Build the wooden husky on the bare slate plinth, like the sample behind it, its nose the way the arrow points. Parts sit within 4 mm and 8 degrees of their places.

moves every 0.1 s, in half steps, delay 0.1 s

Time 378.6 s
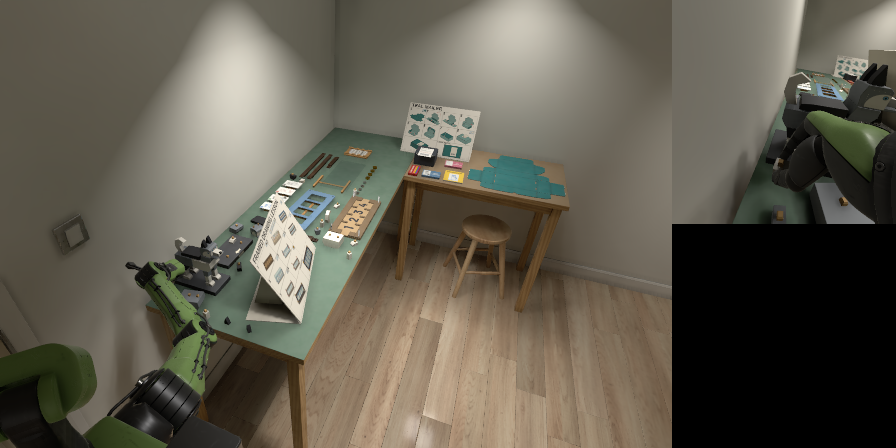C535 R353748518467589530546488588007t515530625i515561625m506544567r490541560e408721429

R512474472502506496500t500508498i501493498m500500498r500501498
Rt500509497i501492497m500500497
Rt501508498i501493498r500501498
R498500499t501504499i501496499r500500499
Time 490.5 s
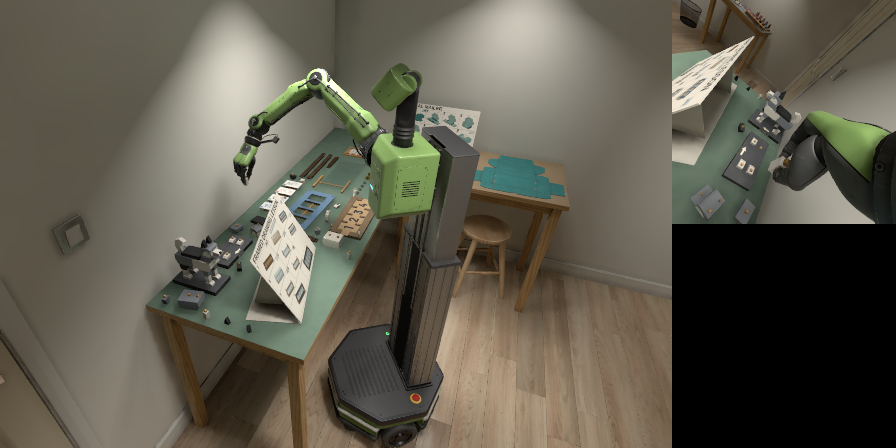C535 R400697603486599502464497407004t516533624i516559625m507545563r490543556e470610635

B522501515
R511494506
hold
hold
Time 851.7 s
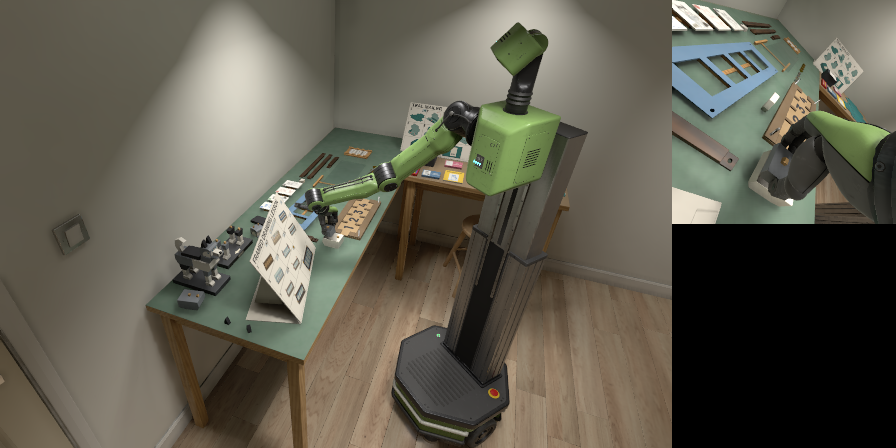C535 R493749602513599492538502592043t516517624i524575626m507575625r490543556e547680590

R500506500
R500506500
Rt500515498
hold
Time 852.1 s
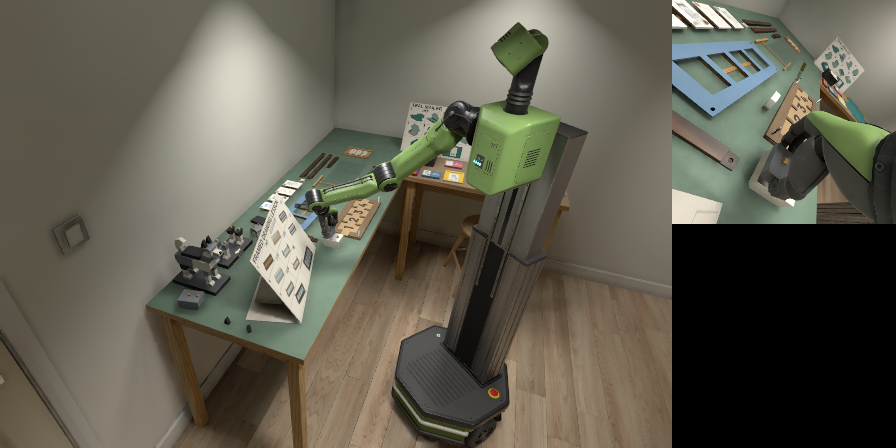C535 R493751603513599492539502592043t516517624i524575626m507575625r490543556e547679589

R500498498500500500500
hold
R502502500500500502500
R502504500
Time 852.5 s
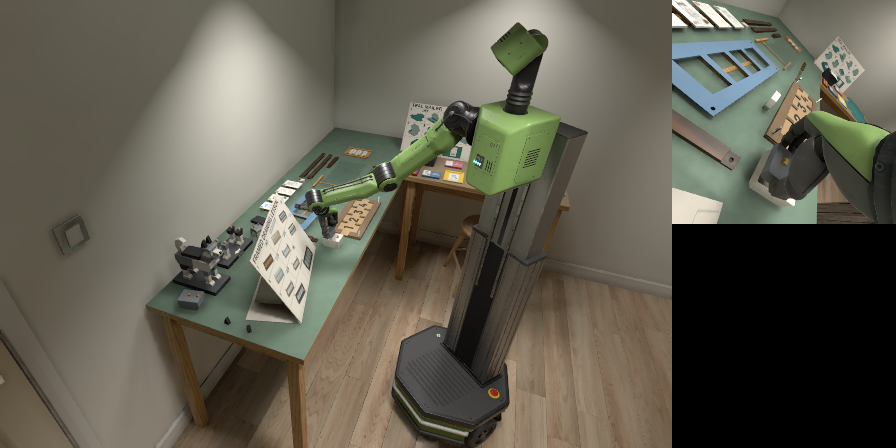C535 R493751602513599492539503592043t515517624i524575626m507575625r490543556e547679589

R502506500500500502500
R500504500
hold
hold
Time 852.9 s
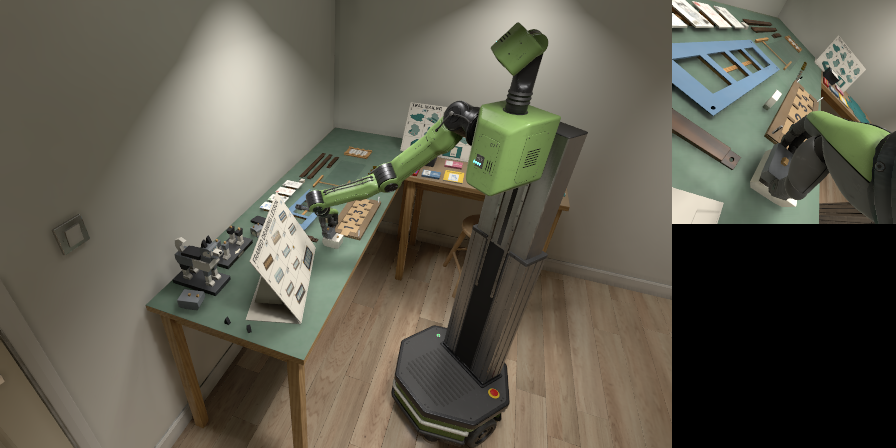C535 R493752603512599492538503592043t515517624i524575626m507575625r490543556e548680590

Rt501511498i499494499m500494499
Rt500504500i500498500m500498500
Rt500499500i500501500m500501500
Rt500498500i500502500m500502500
Rt500497500i500504500m500504500
Rt500496500i500505500m500504500
Rt500494500i500507500m500507500r500498504
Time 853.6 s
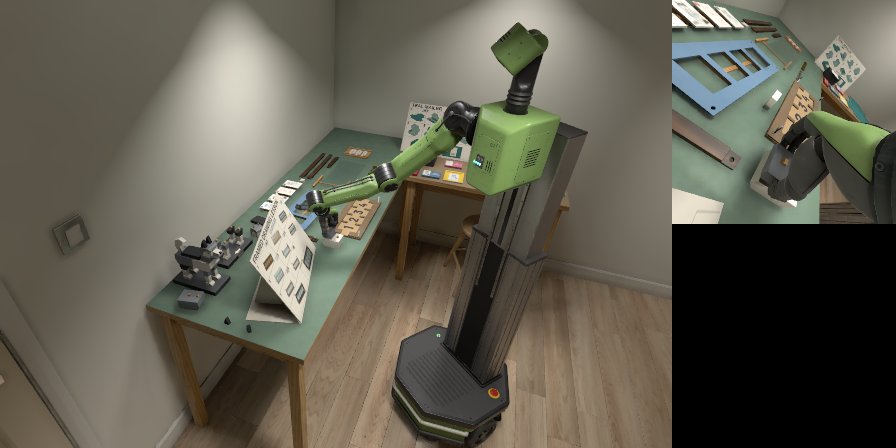C535 R493752603512599492539503592048t515514624i524577626m507577625r490543556e547680589

Rt500496500r500497506
Rr500498508
hold
Rr500500504
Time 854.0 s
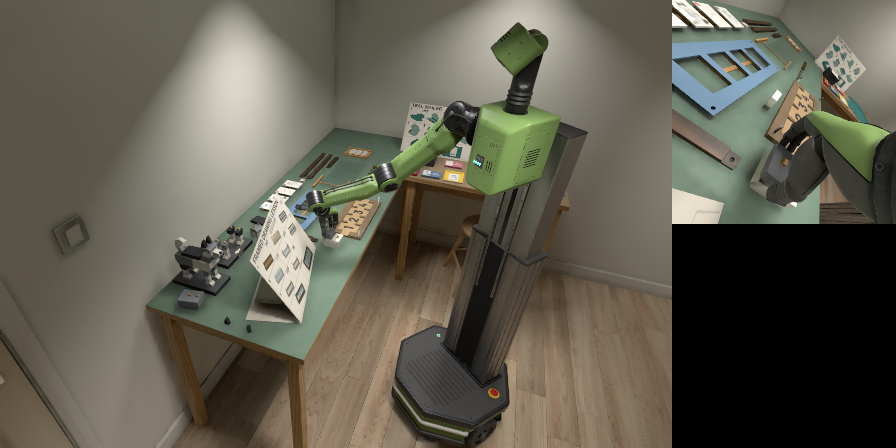C535 R493752603512599492539503592060t515509625i524584626m507584625r490540562e547680589

R500492500
R500484500502498500500
R500476500
R502470498502498500500
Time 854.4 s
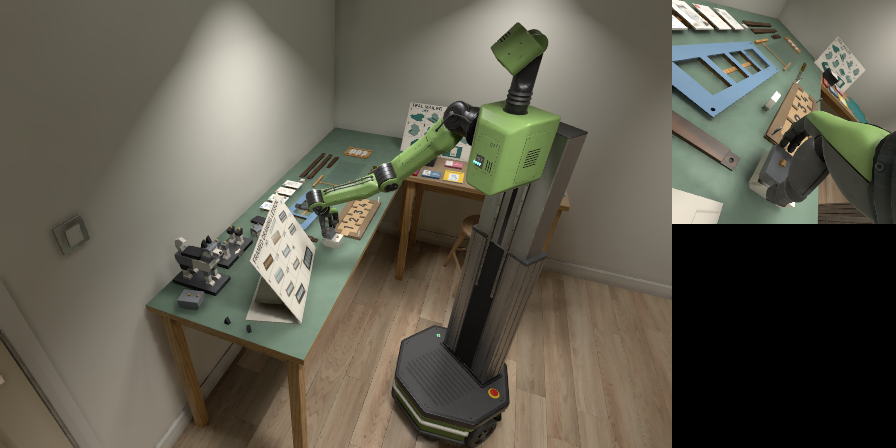C535 R493750603512599493538502592060t515509624i524584626m507584625r490540566e548680590

R500466498504498499500
R500468500
R500478500502500498500
hold
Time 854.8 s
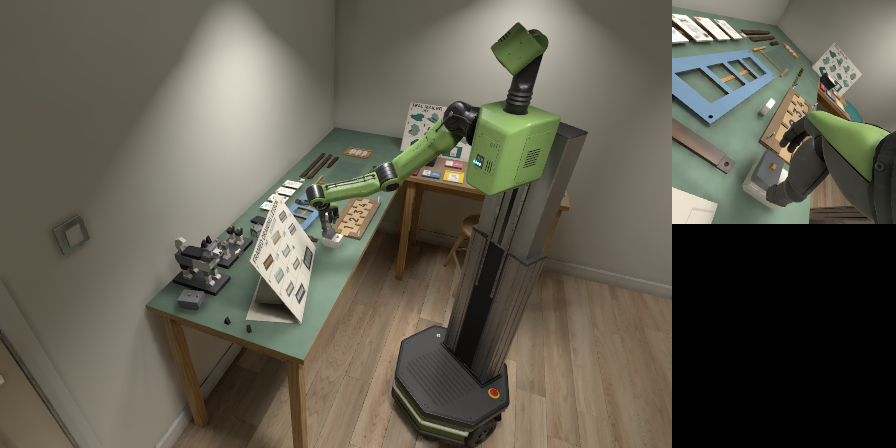C535 R493744602512599495537501593060t515509624i524584626m507584625r490540566e549681592

hold
hold
R494486509504496509500
R488472521507492517500
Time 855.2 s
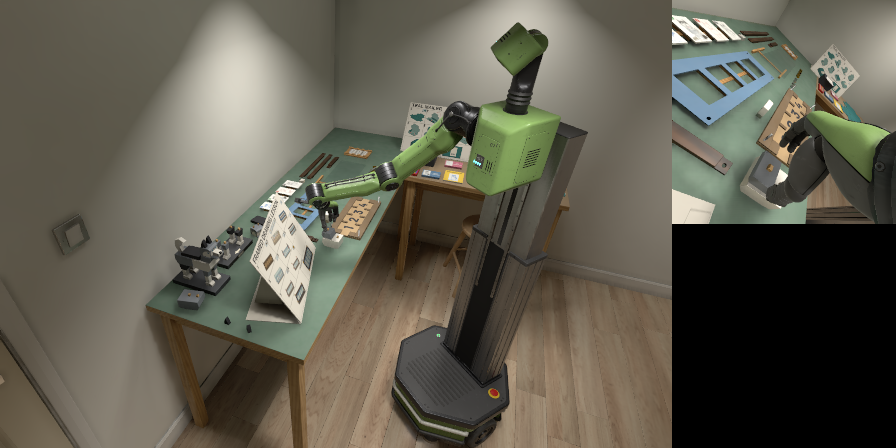C535 R493743602513599495537500593060t515509624i524584626m507584625r490540566e549680593

R486456525509486525500
R488444523510482529500
R493438516510480531500
R497436507510478531500
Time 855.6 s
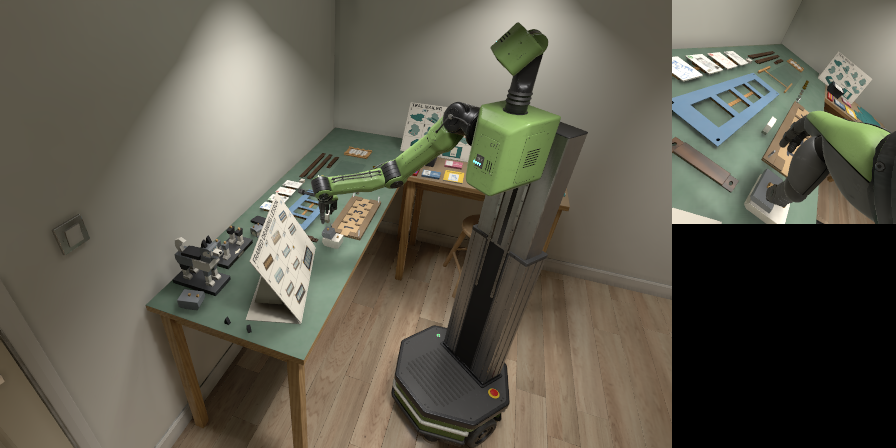C535 R489734607497600501528500596060t515509624i524584626m507584625r490540566e555682602

R500436500508476529500
R502438498507474527500
R500444498508472523500
R494450501508472523500
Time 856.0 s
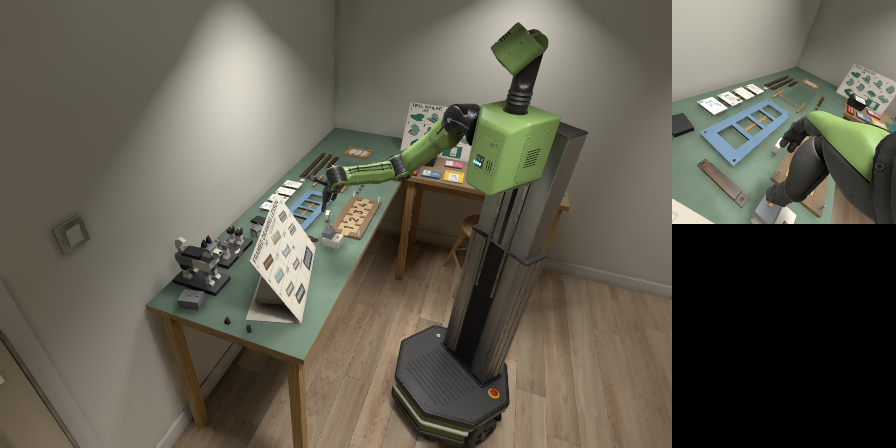C535 R488720608474597504511499599060t515509624i524584626m507584625r490540566e563681615

R479456508508470521500
R468464516510468521500
R456470525512468518500
R449472530513468516500
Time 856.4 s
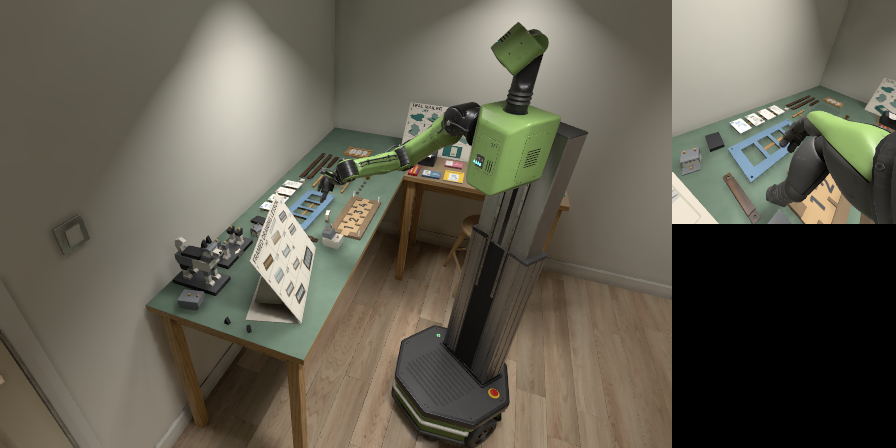C535 R483710610457590502486491599060t515509624i524584626m507584625r490540566e567672628

R444474535515468513500
R443474533515468513500
R443470533515468513500
R445468531515466513500
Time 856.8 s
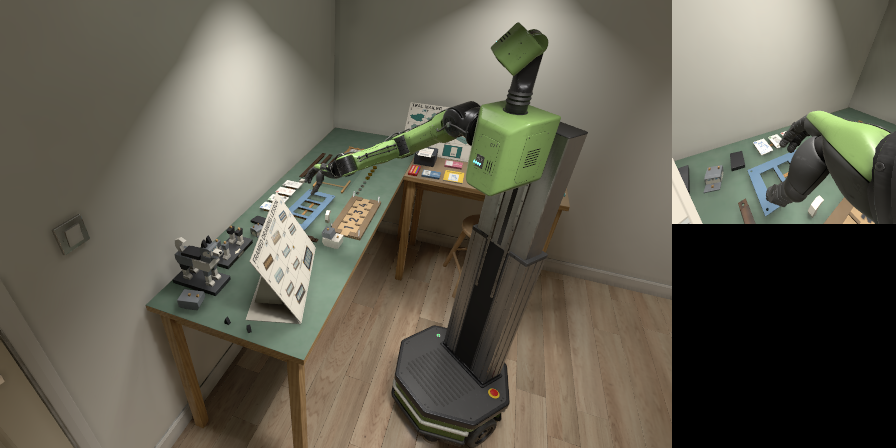C535 R472705617449586500468481593060t515509625i524584626m507584625r490540566e566665634

R448466526514466512500
R451466521514466510500
R454464517516466507500
R458464512516464507500
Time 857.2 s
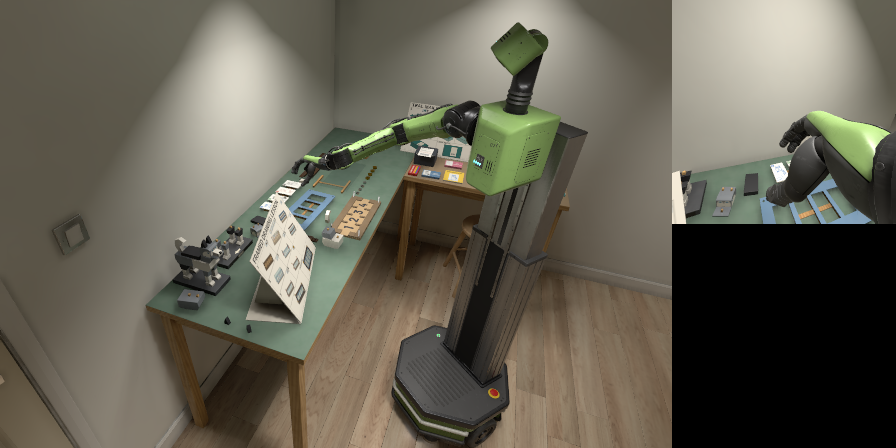C535 R459697622443582495446467577060t515509624i524584626m507584625r490540566e564651642

R463462509515464505500
R464460505515464505500
R467462500513466504500
R471464497513466502500
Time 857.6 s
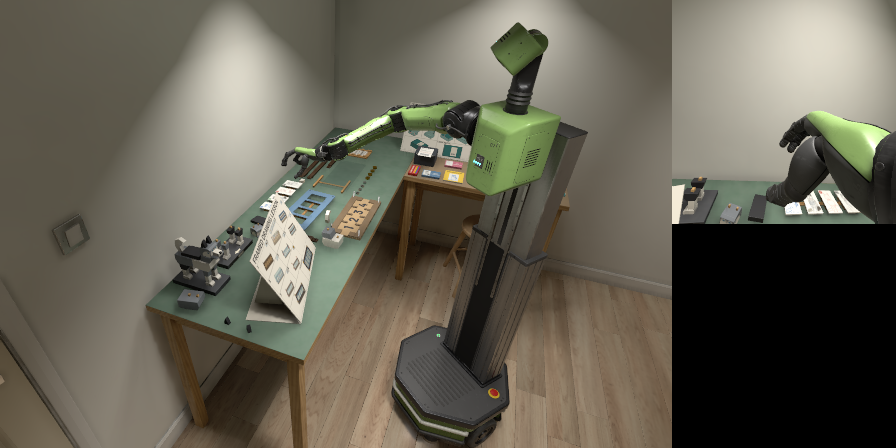C535 R452690624442581489431458559060t515509625i524584626m507584625r490540566e561642645

R472464493514464501500
R476464490514464501500
R481464487514466499500
R485464485514464497500
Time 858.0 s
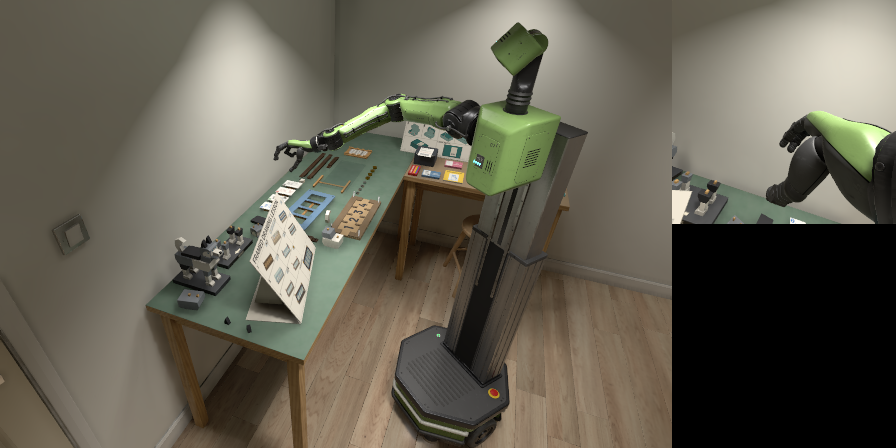C535 R446683622444581483419452534060t515509625i524584626m507584625r490540566e558631646

R488466482514464497500
R490468481514464497500
R494468479513464495500
R498468476513464495500
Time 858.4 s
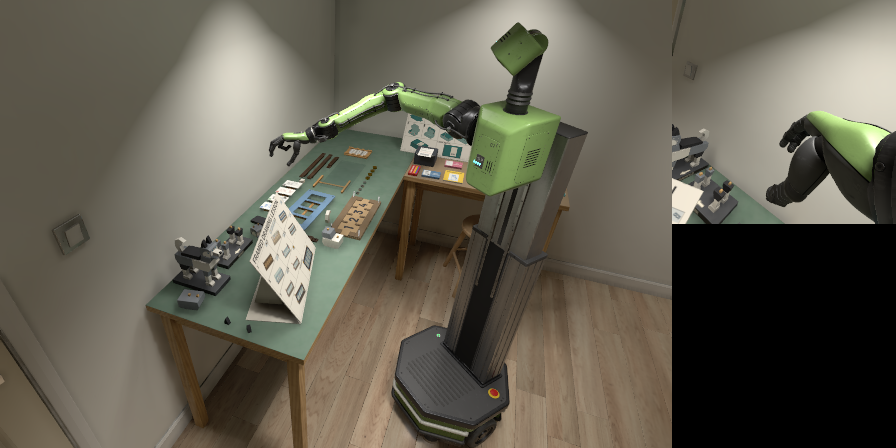C535 R444675619451584478413451507060t515509624i524584626m507584625r490540566e554621645

R501468475513466495500
R505470475513466493500
R509468472513464492500
R511470471513464492500
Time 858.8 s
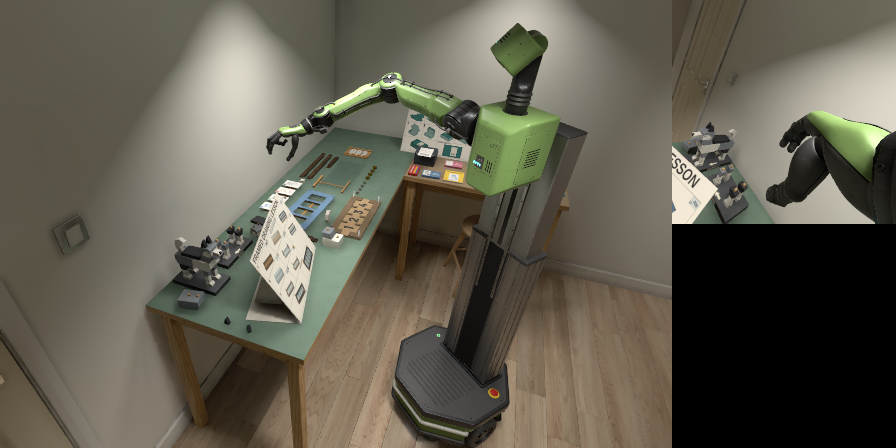C535 R444669614461588475413455480060t515509625i524584626m507584625r490540566e550611642

R515470471512466490500
R517470470512466490500
R519470470512464490500
R521472470512464488500
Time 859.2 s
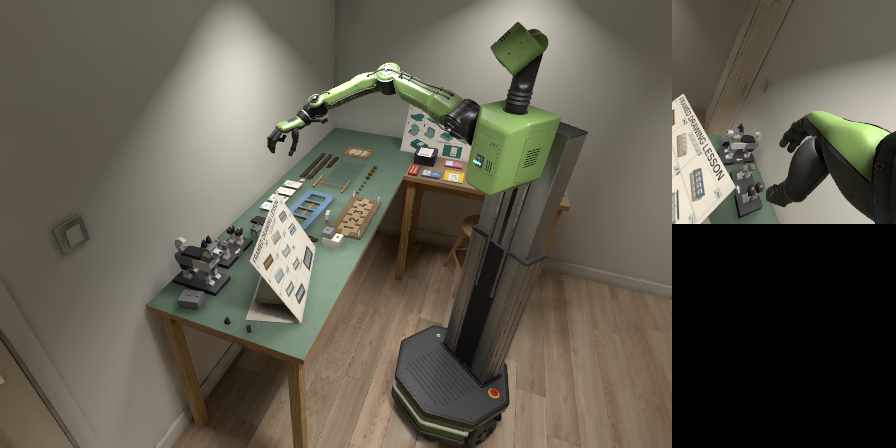C535 R448663607474593475419464454060t515509625i524584626m507584625r490540566e546602637

R523470471512466488500
R527470470512466488500
R531472470512466486500
R531470470512468486500
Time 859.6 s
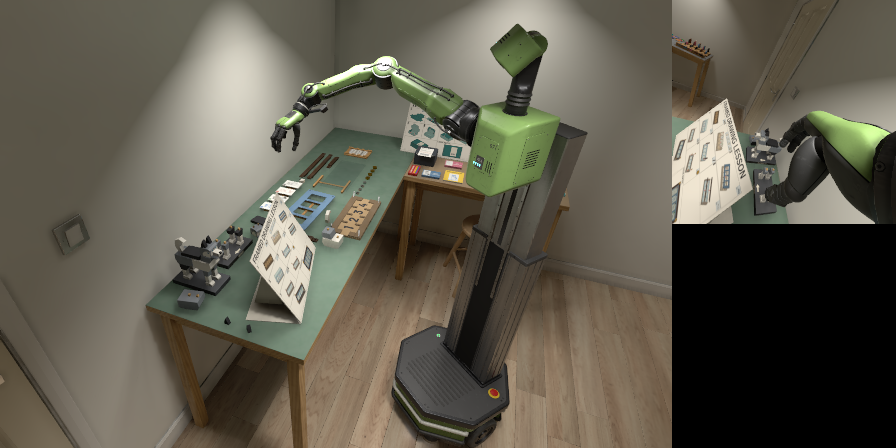C535 R454656601490597479433478429060t515509625i524584626m507584625r490540566e541593628

R533468469511468484500
R531472472511470484500
R521482482508480490500
hold
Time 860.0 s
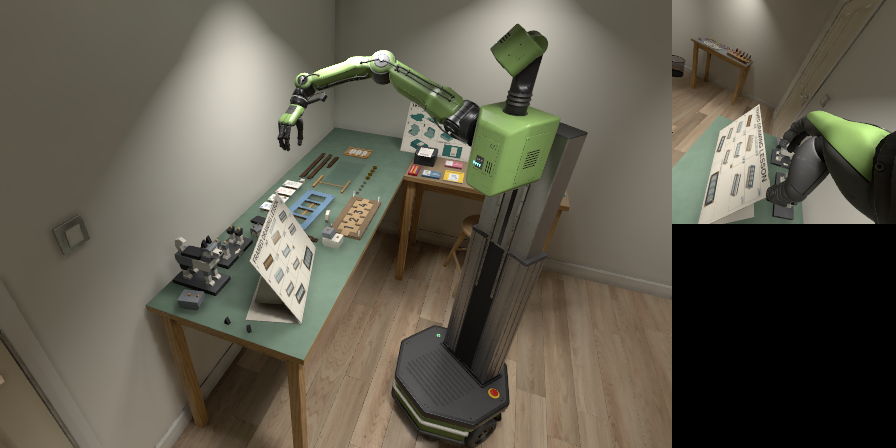C535 R460651596503599486447490416060t515509625i524584626m507584625r490540566e538589622

hold
hold
hold
R516486487505488493500
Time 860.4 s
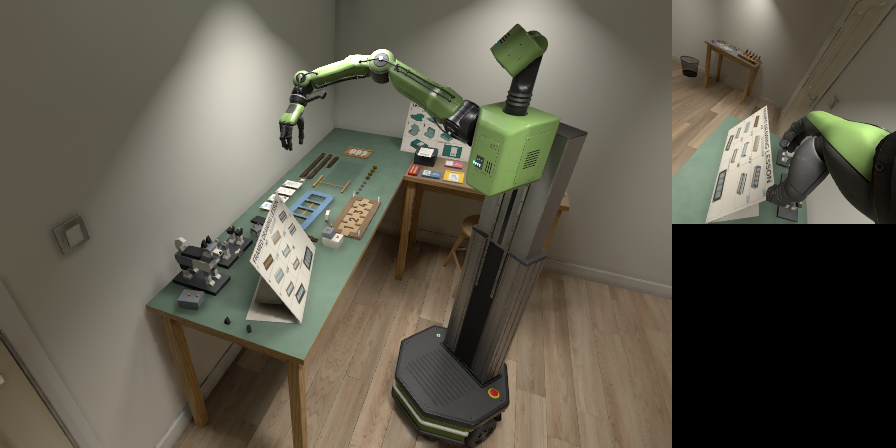C535 R461650595505599487450491414060t515509625i524584626m507584625r490540566e537588621

R528474476508476486500
R528474474510476488500
R521484482506482491500
R511492494
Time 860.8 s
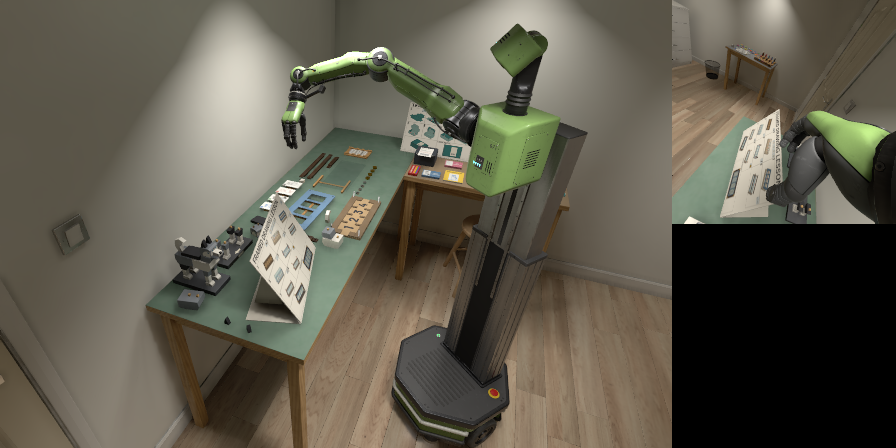C535 R466646591514599494463499407060t515509625i524584626m507584625r490540566e535585615

hold
hold
R502500500
hold
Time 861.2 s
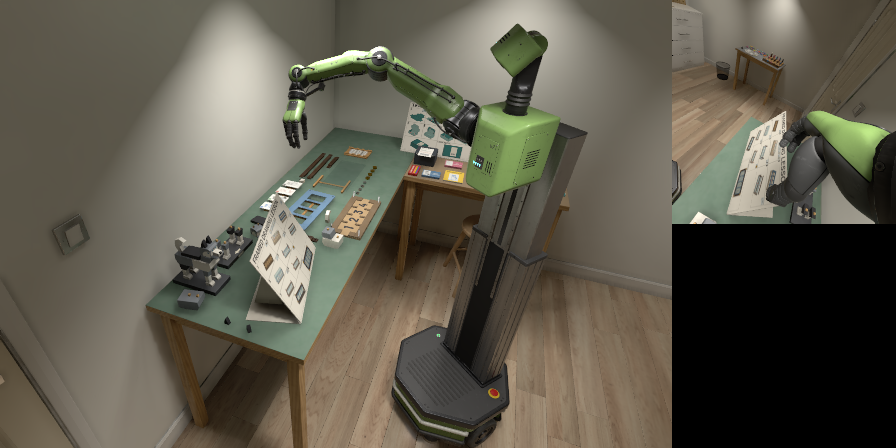C535 R467645591515599494465500406060t515509625i524584626m507584625r490540566e535585615

B506500497
B515500492
B527500484
B537499478
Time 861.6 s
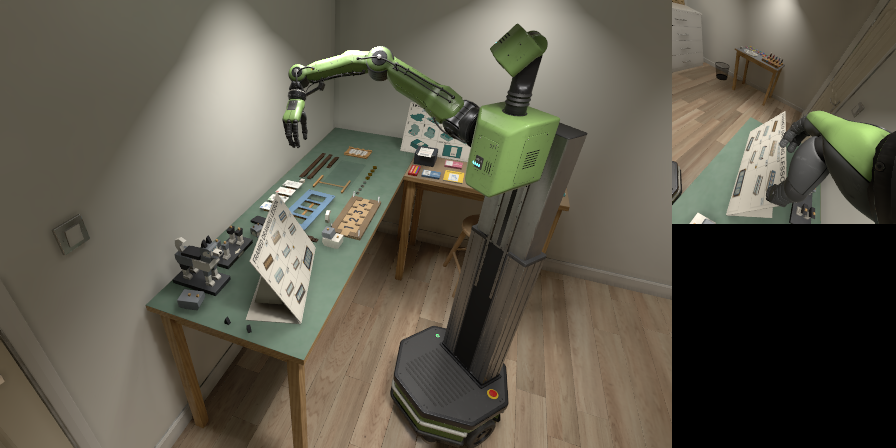C535 R466645591515599494464500407060t515509625i524584626m507584625r490540566e533585615

R491504498 B547499472
B555498468
B561498465
B565498463
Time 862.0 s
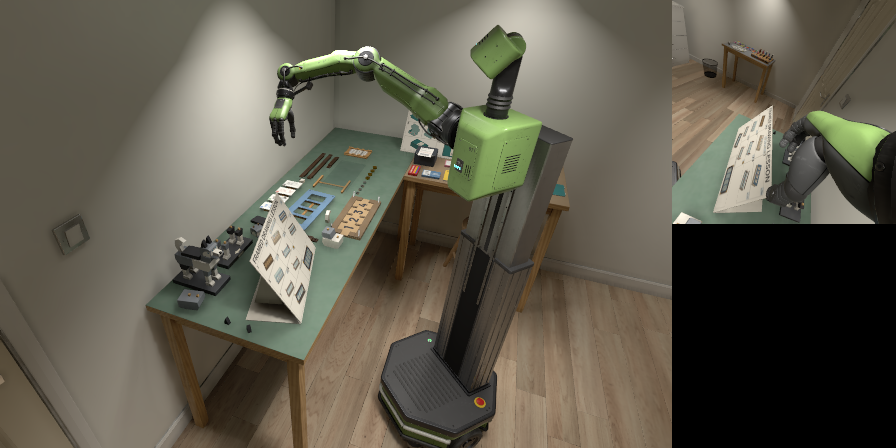C535 R453645596515599493457500410060t515509625i524584626m507584625r490540566e522585614

B567498462
B568497460
B568497461
B565498464
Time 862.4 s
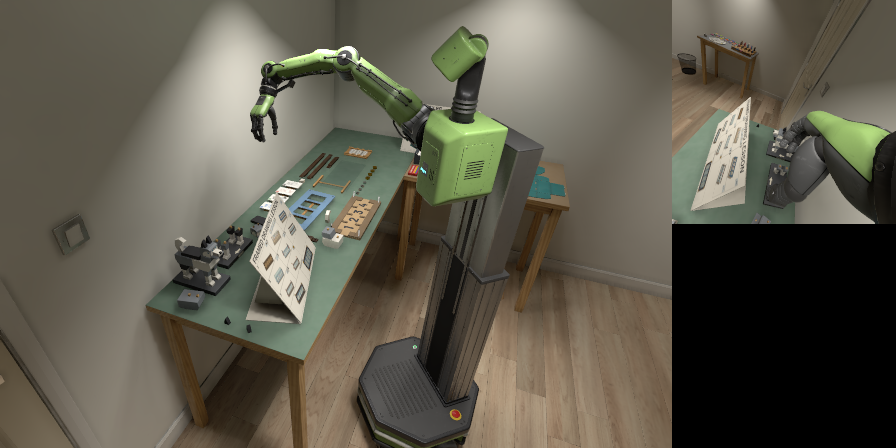C535 R434645604514599491447500415060t515509625i524584626m507584625r490540566e506585614

B559498468
B553498470
B545498474
R505498502500500500500 B536499481
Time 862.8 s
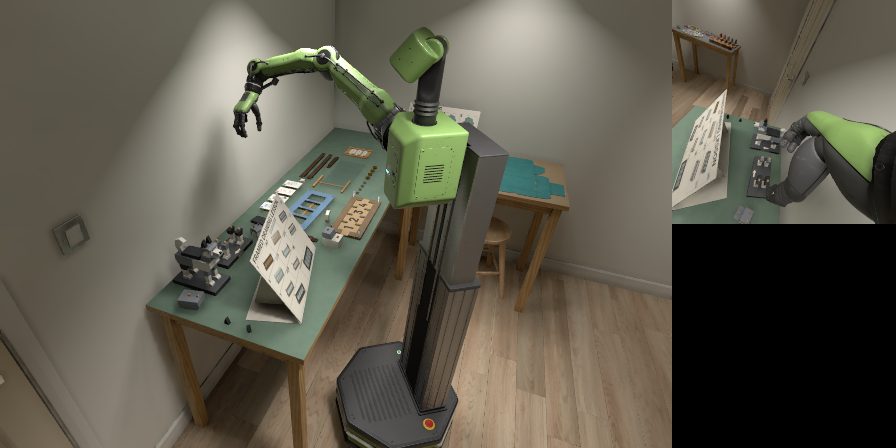C535 R418646613513599490438500421060t515509625i524584626m507584625r490540566e490585615

B525499487
R505498497 B514499493
R505496497
hold
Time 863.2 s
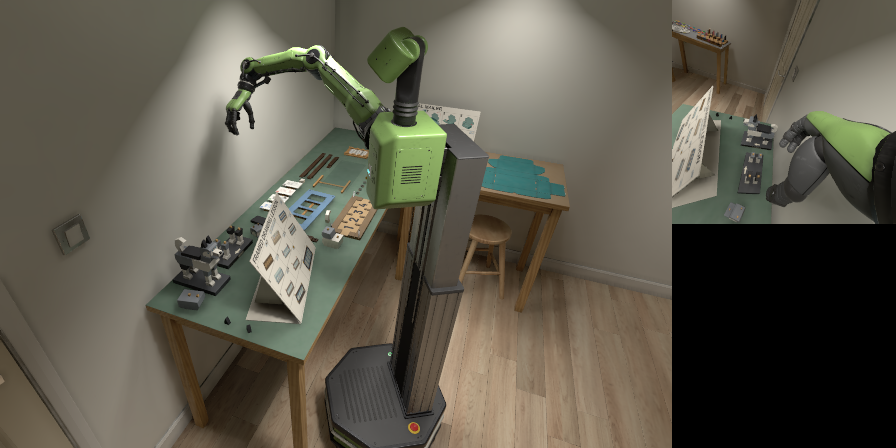C535 R410646617513599489435500424060t515509625i524584626m507584625r490540566e483585617

hold
hold
hold
hold
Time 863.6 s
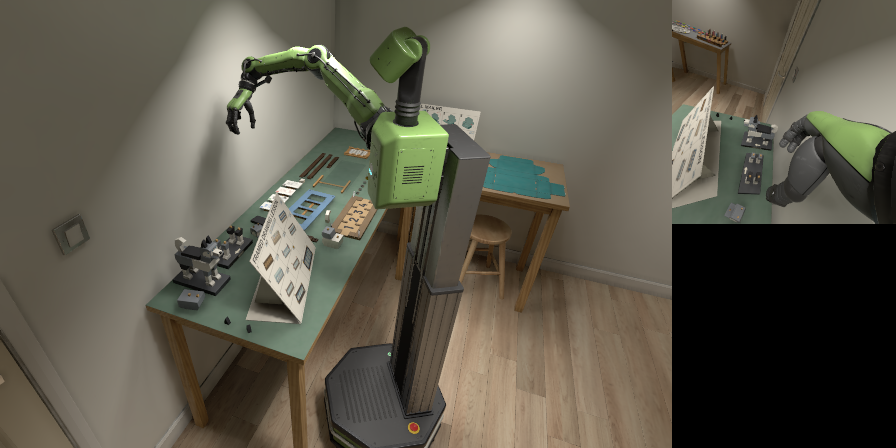C535 R412645617513599489435500424060t515509625i524584626m507584625r490540566e483585616

hold
hold
B500500500
R500504500
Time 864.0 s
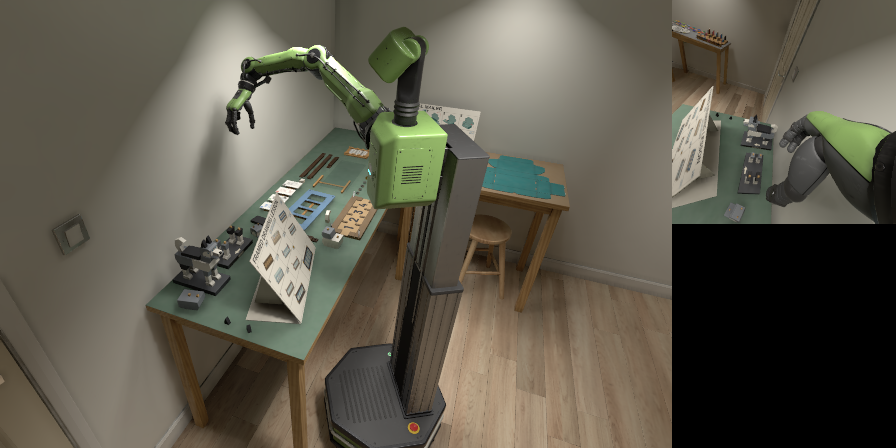C535 R411645617513599489435500424060t515509625i524584626m507584625r490540566e483585616

R499512498e500510500
R499520498e500520500
R500526500e500530500
R500532500e500536500
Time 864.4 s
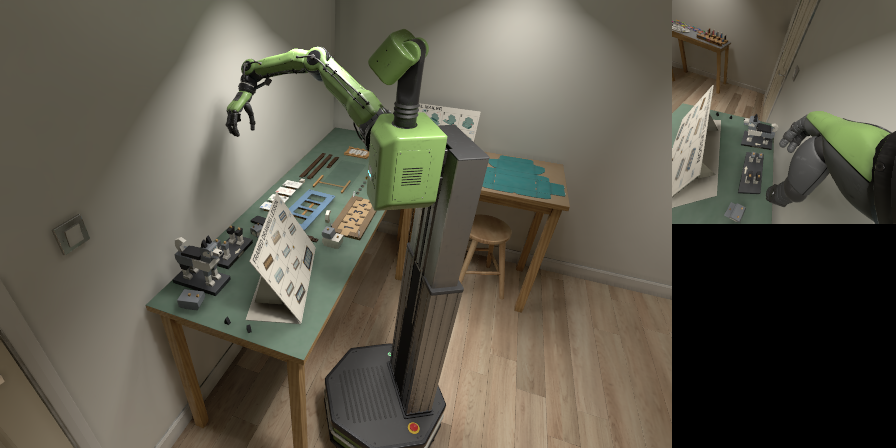C535 R411648617513599489435500424060t515509625i524584626m507584625r490540566e483587617

R500542500e500542500
R500550500e500546500
R500554500e501548502
R500550500e500546500
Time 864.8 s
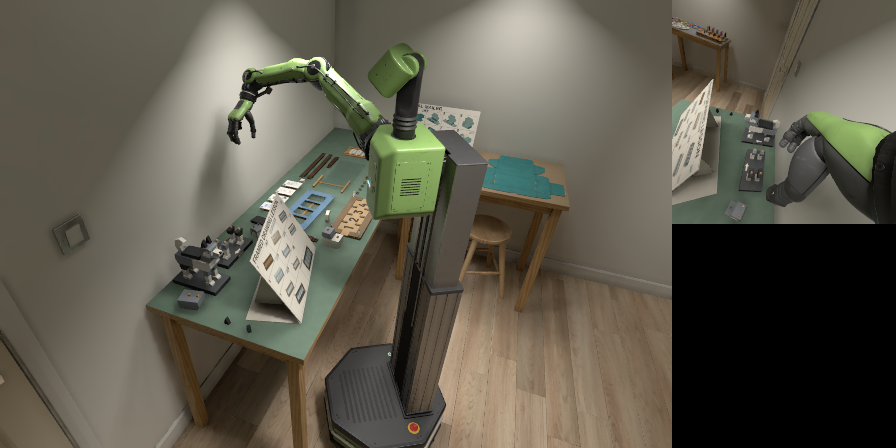C535 R411658617513599489435500424060t515509625i524584626m507584625r490540566e483598617

R499546498e500544500
R499544498e500544500
R501546497e500546500
R500546500e500546500
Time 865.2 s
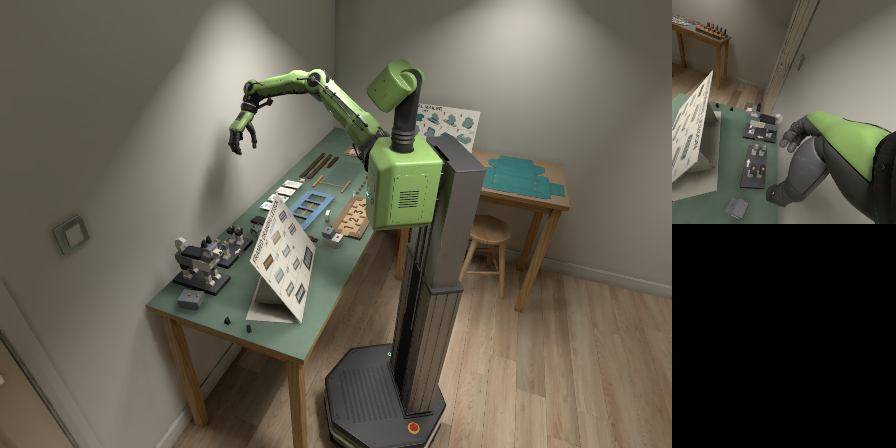C535 R411668617513599490435500424060t515509625i524584626m507584625r490540566e483608617

R500544500e500546500
R500544500e500546500
R500546500e500546500
R500546500e500546500
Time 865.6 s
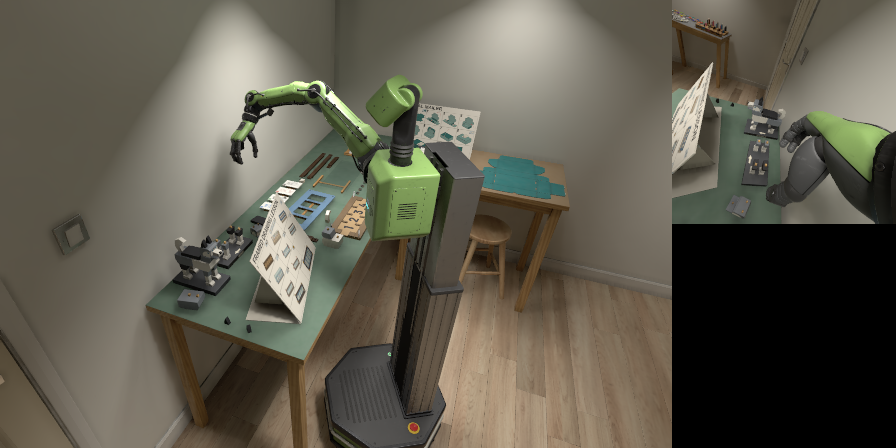C535 R411677617513599489435500424060t515509625i524584626m507584625r490540566e483615617

R500546500e500546500
R500544500e500544500
R499544498e500542500
R499540498e500542500
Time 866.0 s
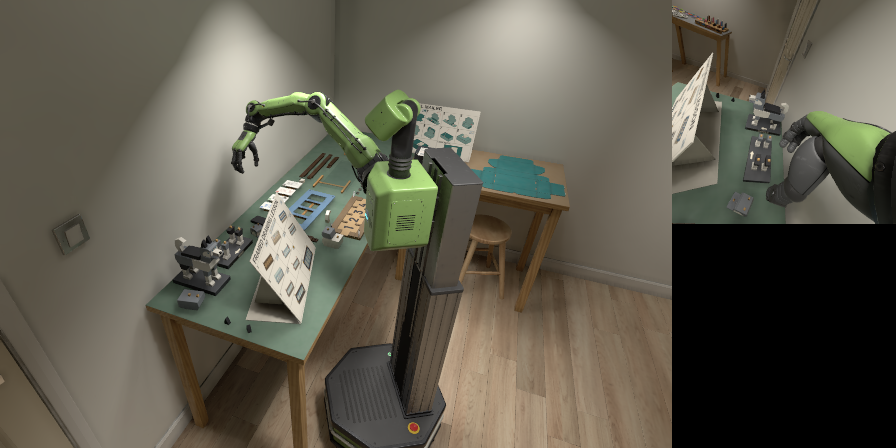C535 R411687617513599489435500424060t515509625i524584626m507584625r490540566e483625617

R500542500e500544500
R500542500e500544500
R500546500e500544500
R500546500e500544500
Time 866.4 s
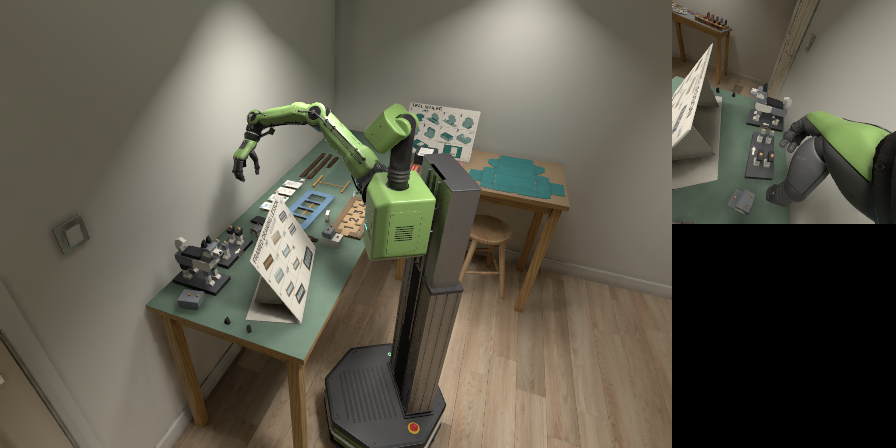C535 R411696617513599489435500424060t515509625i524584626m507584625r490540566e483634617

R500542500e500544500
R499544498e500544500
R499544498e500544500
R500546500e500544500
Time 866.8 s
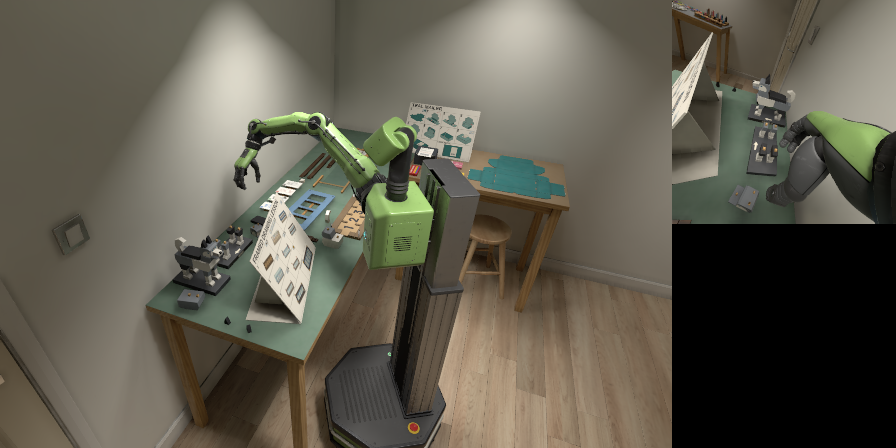C535 R411706617513599489435500424060t515509625i524584626m507584625r490540566e483644617

R500542500e500544500
R500542500e500544500
R500536500e500542500
R500530500e499538498
